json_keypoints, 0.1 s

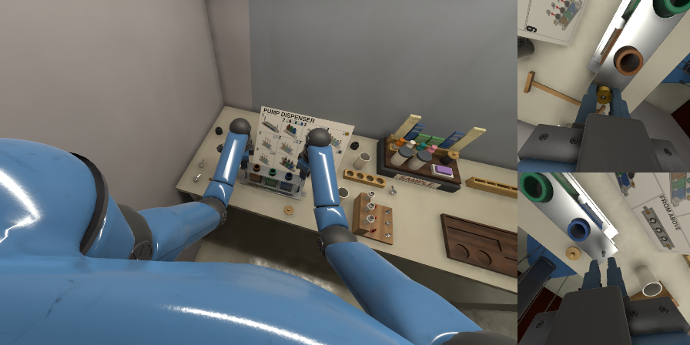R 563 -30 974, 0 0 -100, 86 -51 0, 14. L 564 242 936, 0 0 -100, -94 -35 0, 23. Base. Head 18 58. Camera 96 22 1688, 50 16 -85, 31 -95 0
{"right": {"points": [562.6, -30.3, 1093.8, 548.1, -21.5, 973.7, 577.6, -38.9, 973.8]}, "left": {"points": [563.9, 242.1, 1055.7, 543.4, 234.3, 935.8, 583.8, 249.3, 935.7]}, "base": [0.0, 0.0, 0.000], "head": [0.312, 1.018]}

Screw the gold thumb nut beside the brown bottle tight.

{"right": {"points": [562.5, -30.7, 1093.8, 548.0, -21.8, 973.8, 577.5, -39.3, 973.9]}, "left": {"points": [563.3, 241.7, 1055.4, 545.8, 243.5, 935.4, 580.0, 239.6, 935.3]}, "base": [-0.1, 0.1, 0.000]}
